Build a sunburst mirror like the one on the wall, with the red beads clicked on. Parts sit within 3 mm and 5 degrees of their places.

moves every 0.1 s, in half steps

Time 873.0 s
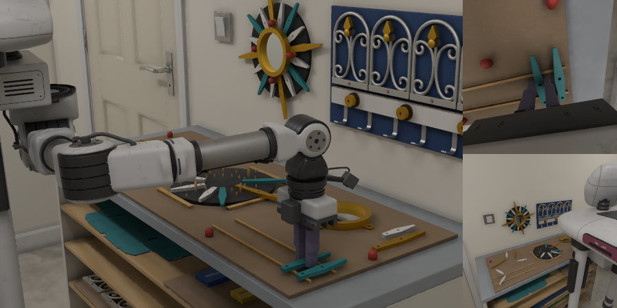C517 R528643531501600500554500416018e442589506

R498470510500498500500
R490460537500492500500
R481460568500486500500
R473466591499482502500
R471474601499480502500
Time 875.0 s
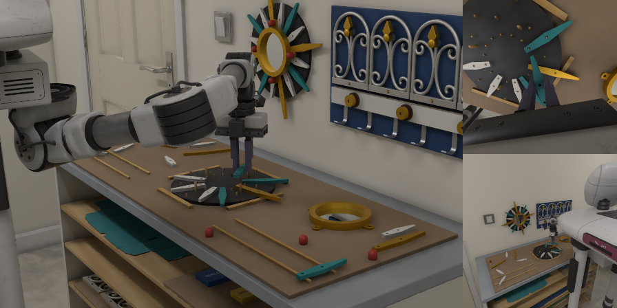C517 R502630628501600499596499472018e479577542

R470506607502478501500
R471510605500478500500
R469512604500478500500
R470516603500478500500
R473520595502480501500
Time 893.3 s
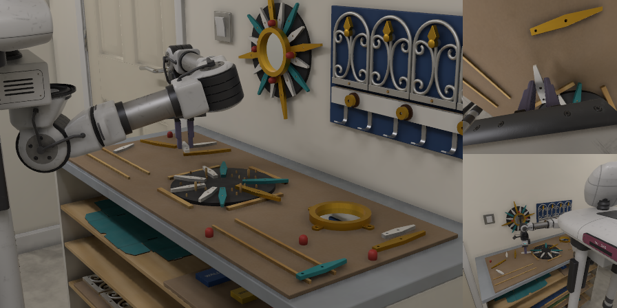C517 R469633685501600500599499514018e491576600

R571486448500536500500
R573492449500536500500
R572496451500536500500
R572502451498536499500e501506444
R570506450498534499500
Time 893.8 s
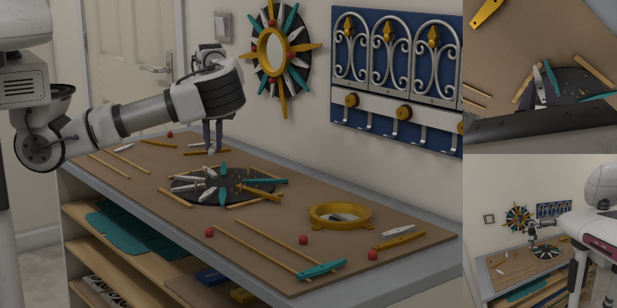C517 R487632672501600500598499481018e491575583

R570514450500534500500
R566518455500532500500
R548520466500522500500
R529520480500512500500
R513514490
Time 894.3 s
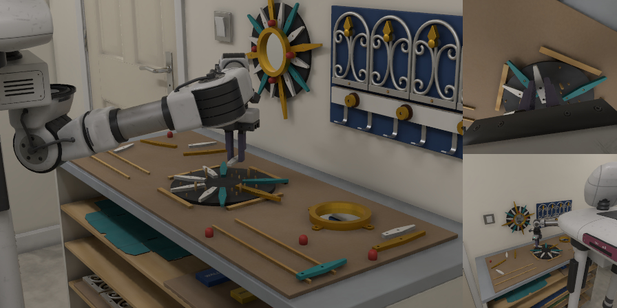C517 R500636662500600500592500461018e491578573

hold
hold
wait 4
R499512502
R499522502
R499526502
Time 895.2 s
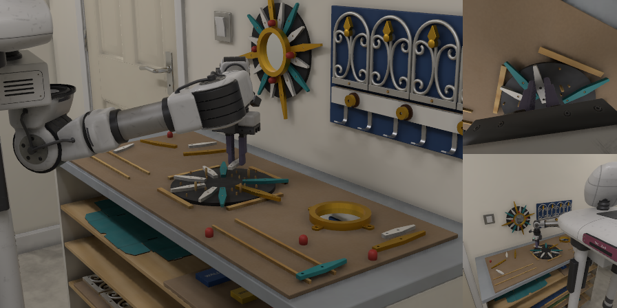C517 R500639663500600500592500462018e491579573

R500524500
R500520500
R500516500500502500500
hold
hold
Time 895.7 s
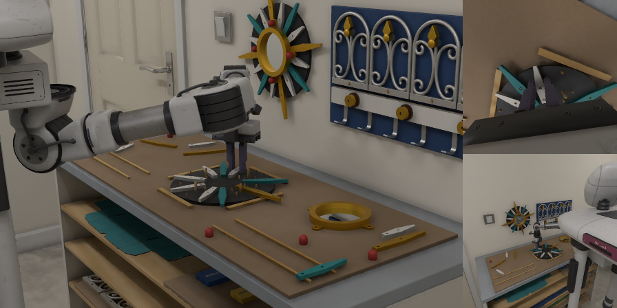C517 R500643663500600500592500461018e492581573

hold
R500500500500500500510
R500500500500500500507
hold
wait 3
R500492500
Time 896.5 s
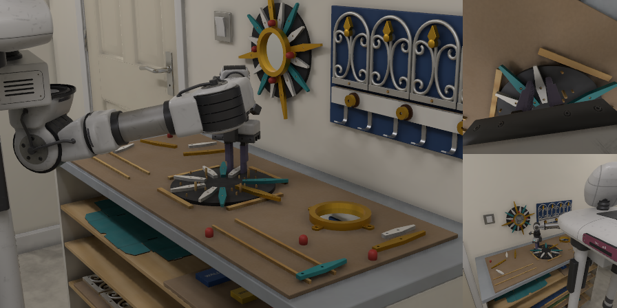C517 R500643663500600500592500461025e492581573

R500478500
R509464491
R522456475500504500500
R540460454500508500500
R556468433500512500500
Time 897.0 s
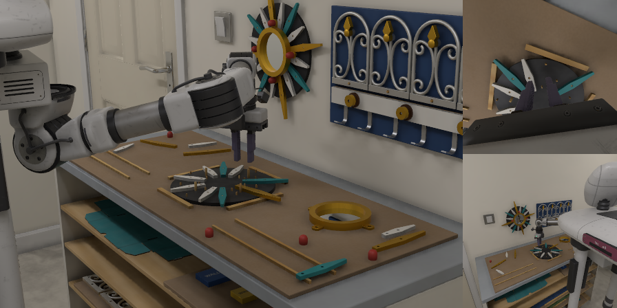C517 R506634656501600500591499458025e490577569

R566476420500514500500
R570482415500516500500
R572488416500516500500
R572490416500516500500
R570492415500516500500
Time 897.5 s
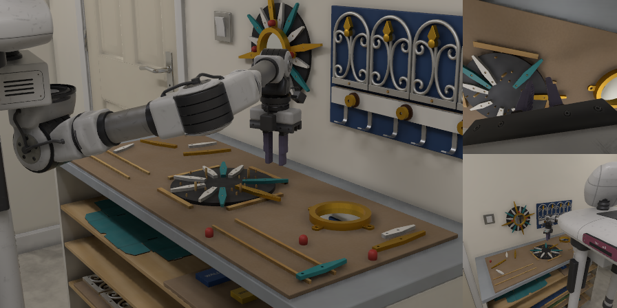C517 R524630633500600500583500445025e485576554

R570494415500518500500
R570498415500518500500
R572500416498516499500
R572500416498516499500
R570500415500516500500
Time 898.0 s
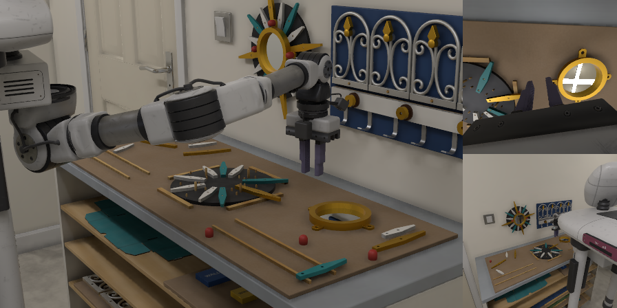C517 R543629611500600500574500433025e482578546

R570502415500516500500
R570504415500516500500
R572506416498516499500
R572508416498516499500
R571508418501516498500
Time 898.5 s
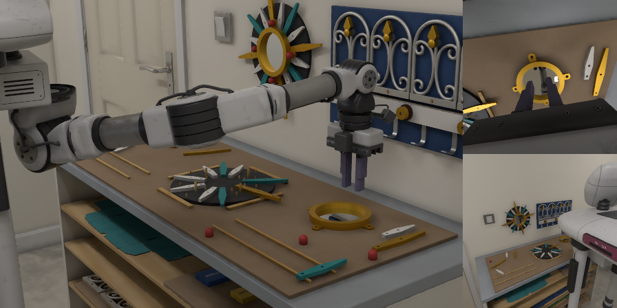C517 R561630588499600500563500422025e482580546

R570512415501516498500
R570516417498516499500
R567522423498514499500
R556526437498512499500
R537526457499508497500
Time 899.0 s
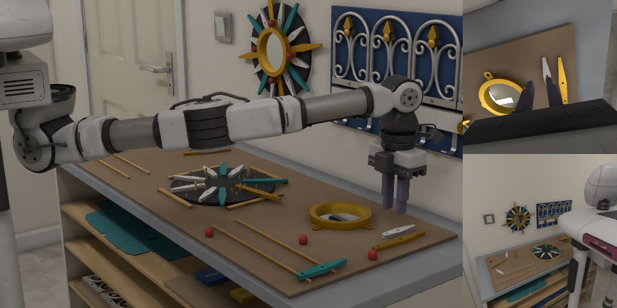C517 R577635568499600500553500415025e488585556

R520518478
hold
R503502499500500500500
hold
hold
hold
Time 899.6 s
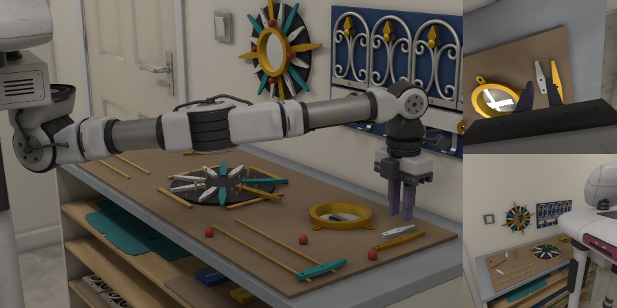C517 R578637566500600500552500415025e489587559

hold
hold
R502500501
hold
hold
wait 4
